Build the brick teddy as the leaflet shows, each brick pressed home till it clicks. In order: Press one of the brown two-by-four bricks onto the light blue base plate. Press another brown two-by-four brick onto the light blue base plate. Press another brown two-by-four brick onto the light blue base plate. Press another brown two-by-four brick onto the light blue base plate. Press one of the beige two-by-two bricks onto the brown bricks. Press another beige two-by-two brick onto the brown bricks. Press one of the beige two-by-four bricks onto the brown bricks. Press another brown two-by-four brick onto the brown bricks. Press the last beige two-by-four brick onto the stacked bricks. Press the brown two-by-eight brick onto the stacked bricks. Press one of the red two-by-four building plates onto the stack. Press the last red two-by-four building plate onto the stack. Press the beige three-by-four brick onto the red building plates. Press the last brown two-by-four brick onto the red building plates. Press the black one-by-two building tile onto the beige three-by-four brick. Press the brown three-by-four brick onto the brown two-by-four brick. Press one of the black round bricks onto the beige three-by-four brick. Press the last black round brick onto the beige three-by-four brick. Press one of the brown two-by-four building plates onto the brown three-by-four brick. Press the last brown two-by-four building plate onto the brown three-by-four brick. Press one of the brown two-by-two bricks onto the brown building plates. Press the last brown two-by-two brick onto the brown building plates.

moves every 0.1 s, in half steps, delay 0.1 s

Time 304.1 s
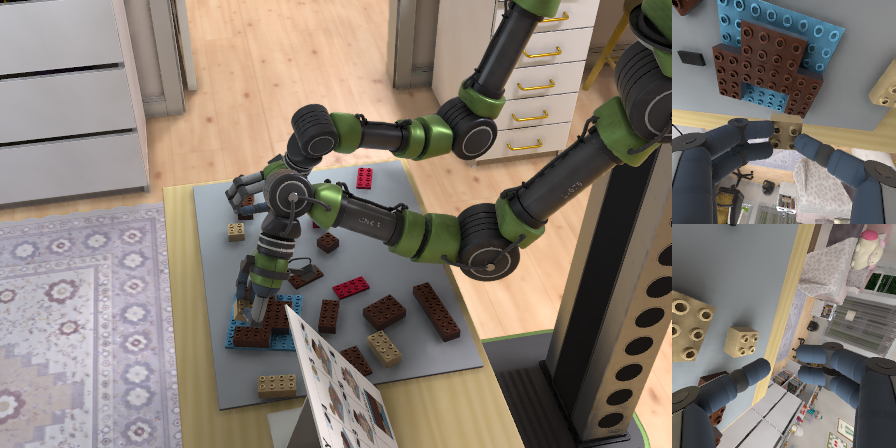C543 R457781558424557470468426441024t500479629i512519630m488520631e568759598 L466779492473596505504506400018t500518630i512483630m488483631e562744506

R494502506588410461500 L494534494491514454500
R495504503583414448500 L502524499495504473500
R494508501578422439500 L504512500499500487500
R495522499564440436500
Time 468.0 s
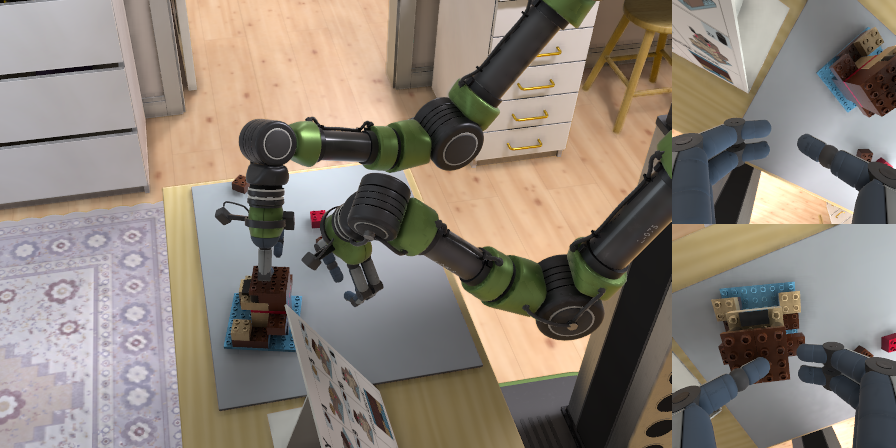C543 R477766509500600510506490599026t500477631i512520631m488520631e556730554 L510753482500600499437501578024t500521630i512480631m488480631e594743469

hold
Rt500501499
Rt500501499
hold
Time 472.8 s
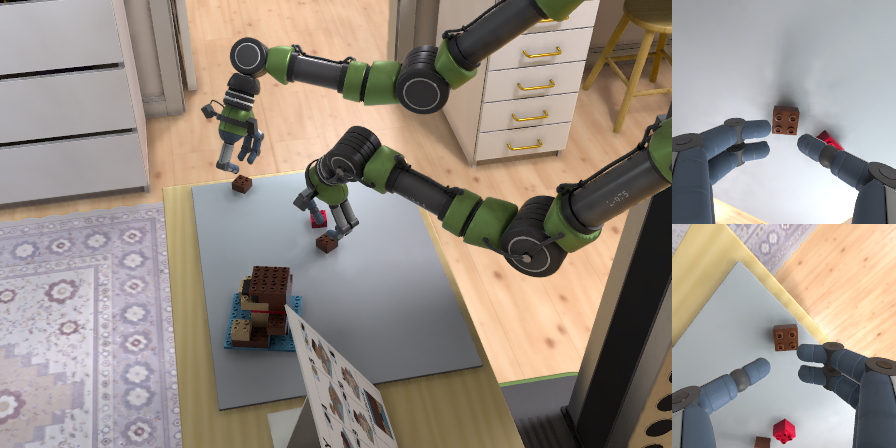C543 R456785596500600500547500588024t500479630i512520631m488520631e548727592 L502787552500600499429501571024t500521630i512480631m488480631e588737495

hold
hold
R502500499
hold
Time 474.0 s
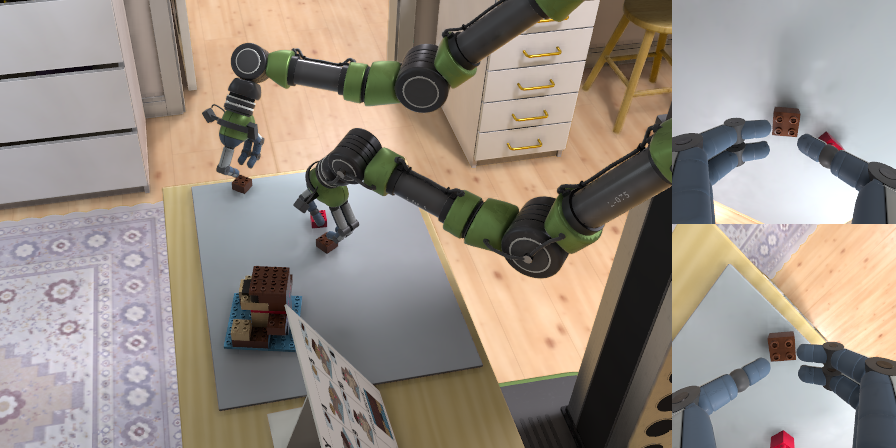C543 R455787597500600500547500588024t500479630i512520631m488520631e548726592 L502787551500600500429500571024t500521630i512480631m488480631e588737495

L503512498
L503526498
L504532500
L504530500
L504522500
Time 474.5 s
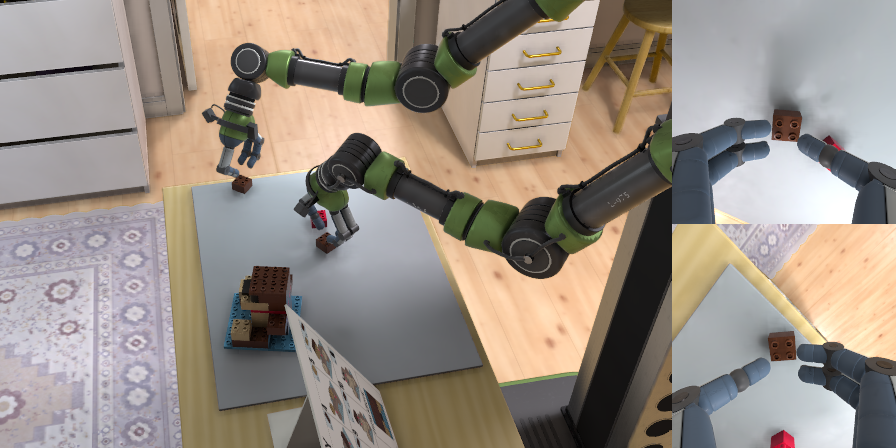C543 R455787597500600500547500588024t500479630i512520631m488520631e548726592 L502791551500600499429500571024t500521630i512480631m488480631e589737495

R503498498 L503514498
hold
hold
hold
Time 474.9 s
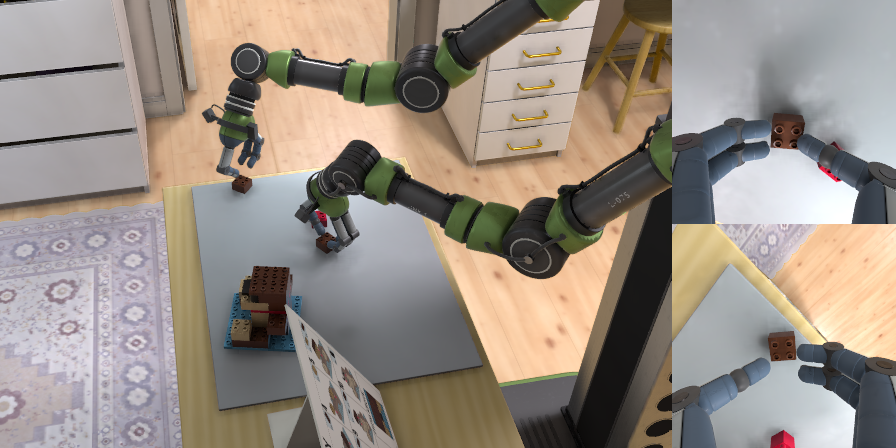C543 R455787597500600500547500588024t500479630i512520631m488520631e548727592 L502794552500600500429500571024t500521630i512480631m488480631e589737495

Lt500495500i500506500m500506500
hold
Lt500495500i500506500m500506500
Lt500499499i500501499m500501499
Lt500495497i500503498m500503498
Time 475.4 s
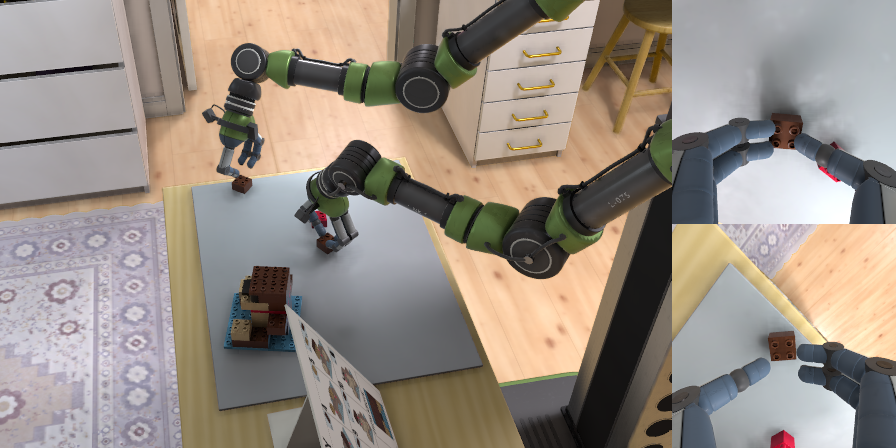C543 R455787597500600500547500588024t500479630i512520631m488520631e548726592 L502794551500600500429500571018t500518631i512484632m488484632e589737495

hold
Lt500496498i500503498m500503498
Lt500496498i500504498m500504498
hold
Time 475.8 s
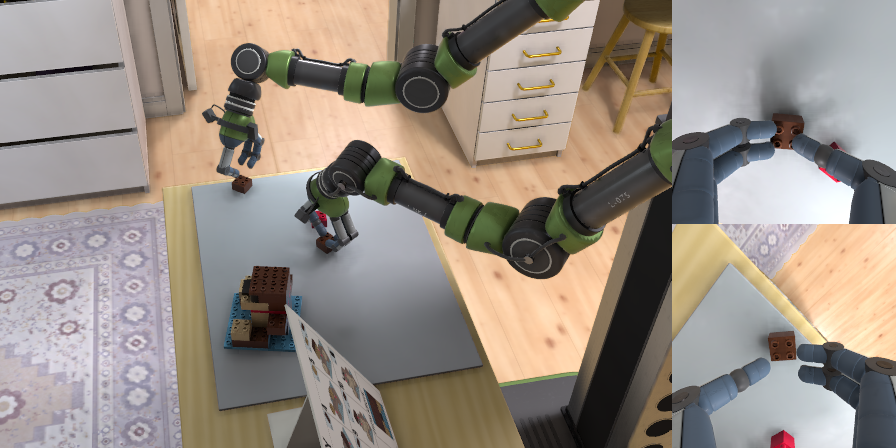C543 R455787597500600500547500588024t500479630i512520631m488520631e548726592 L502794551500600500429500571015t500516629i512485630m488485631e589737495

Lt500495497
Lt500494497i500505498m500505498
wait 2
L502482499t500493496i500506497m500506497
L500460496500502500500
L489434478500512500500t500491495i500507497m500507497
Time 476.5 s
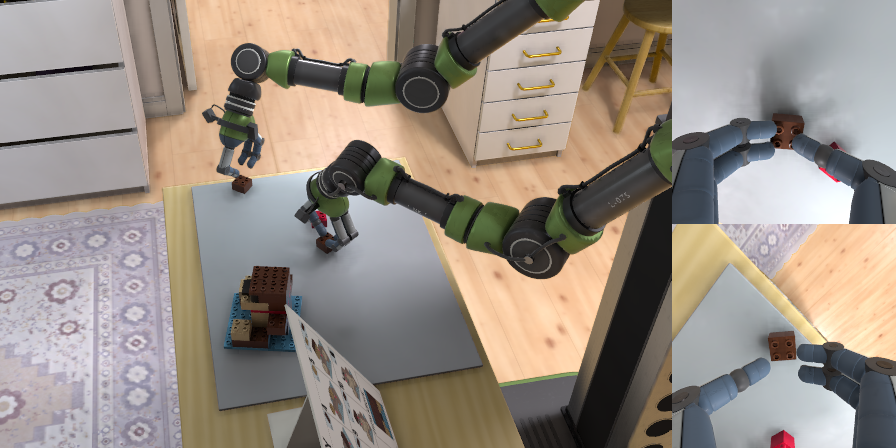C543 R455787597500600500547500588024t500479630i512520631m488520631e548727592 L502793551500600500429500571015t500516629i512485630m488485631e589737495

L479416457500522500500
L465408435502536499500
L458408418502546499500t500490494i500508496m500508496
L451412408500552500500
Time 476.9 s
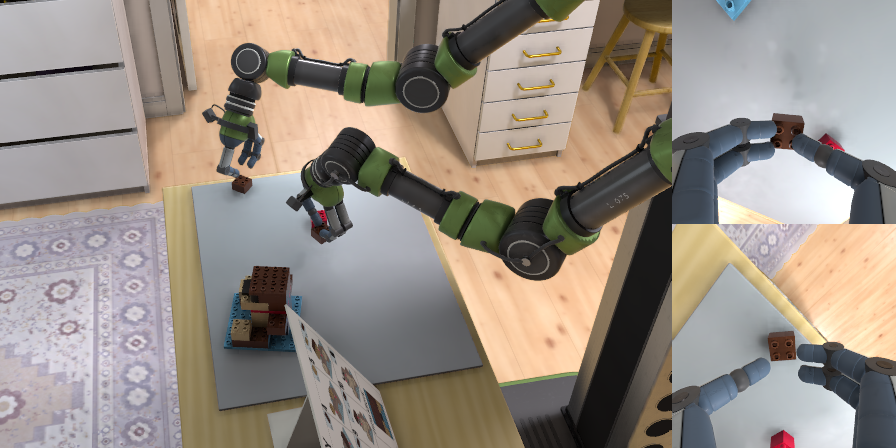C543 R455787597500600500547500588024t500479630i512520631m488520631e548727592 L498780545500600500440500580015t500516629i512485631m488485631e584735492

L448416403500554500500
L444418400500556500500t500488493i500509495m500509495
L443422399500558500500
L444430396500558500500
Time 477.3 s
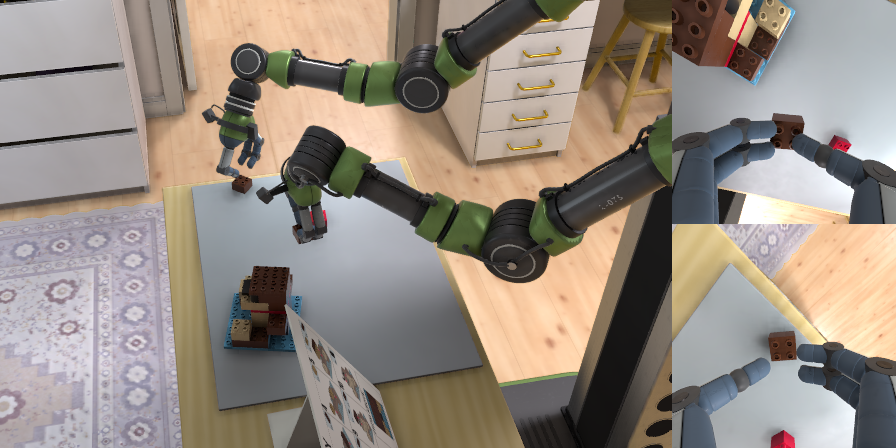C543 R455787597500600500547500588024t500479630i512520631m488520631e549727592 L489766529500600500467500595015t500516629i512485631m488485631e573729486

L446440399500556500500
L454466413500548500500
L467494434500538500500
L482518459
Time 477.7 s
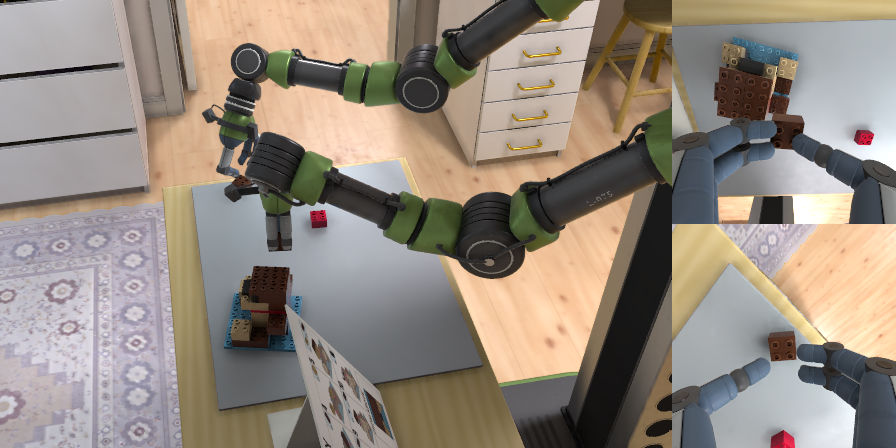C543 R455787597500600500547500588024t500479630i512520631m488520631e549727592 L480758513500600500498500600015t500516629i512485630m488485631e563721481

L493526481
L500522493
L503512498500502500500
L503504498
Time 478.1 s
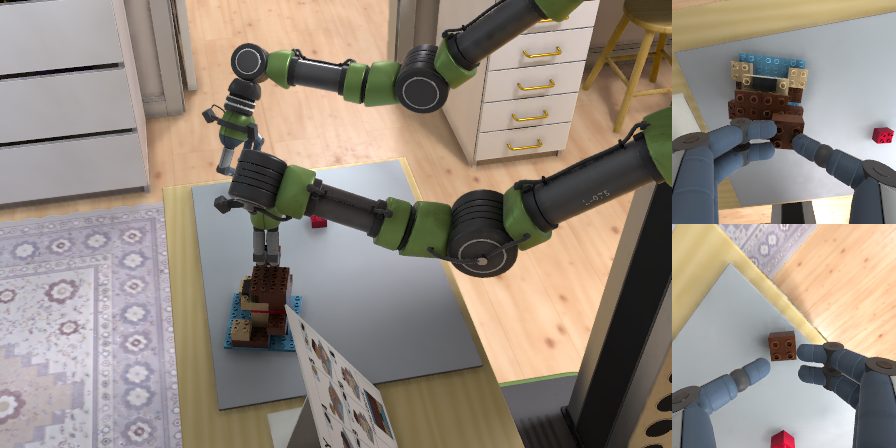C543 R455787597500600500547500588024t500479630i512520631m488520631e549727592 L478761510500600500504500600015t500516629i512485630m488485631e562720479

hold
hold
R503510498 L502504499
R503524498 L502510499503498501500
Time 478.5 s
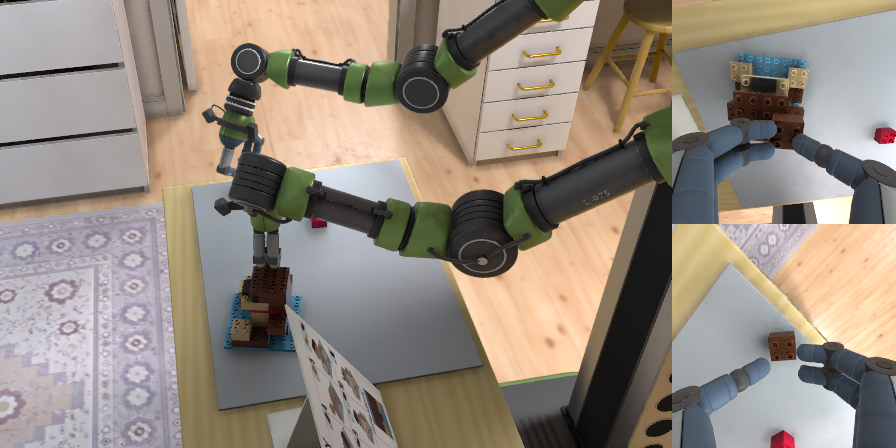C543 R455788597500600500547500588024t500479630i512520631m488520631e549727592 L478762509500600500505500600015t500516629i512485630m488485631e562720479

R503532498500502500500 L502512499
R503528498 L501512497
R501520497 L502510496503500501500
R501510497t500505500i500496500m500495500 L503510498504500500500
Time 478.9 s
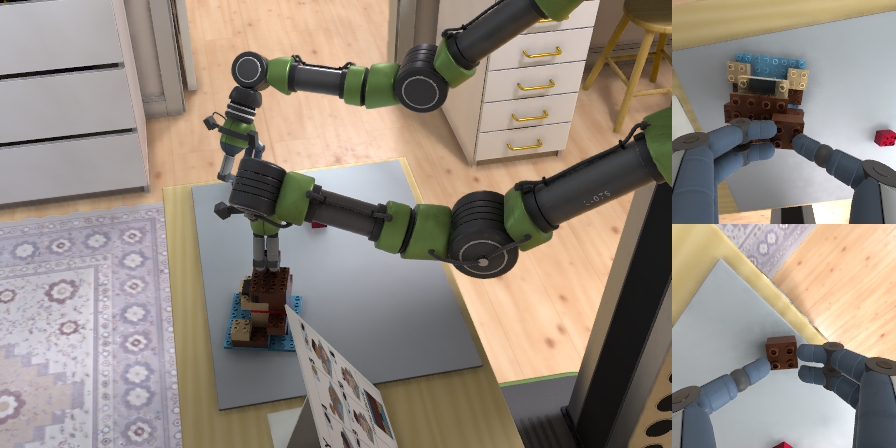C543 R455793597500600500548500588024t500479630i512520631m488520631e548726592 L477764510500600501504499600015t500516629i512485630m488485630e562720479

R502504499t500506500i500495500 L503510498504500500500
R503500498t500506500i500495500m500494500 L503508498504500500500
Rt500501500i500495500m500499500 L502504496
Rt500505497i500497498m500496498 L502502496503500501500
